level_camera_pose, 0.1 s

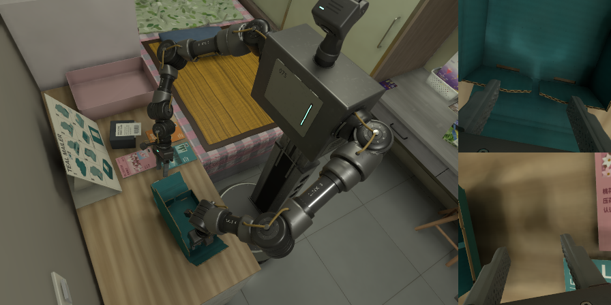R -141 1177 687, -2 89 -46, -56 37 75, 56. L 55 1160 371, 0 100 -1, 83 1 55, 74. Base. Camera 1227, 11 82 57, 99 -14 0
R465794422498589454444537575056 L514790343500600499583501555074 B500500500

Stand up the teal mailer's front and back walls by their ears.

R464795421498589454445537575056 L514793343501600500583499555076
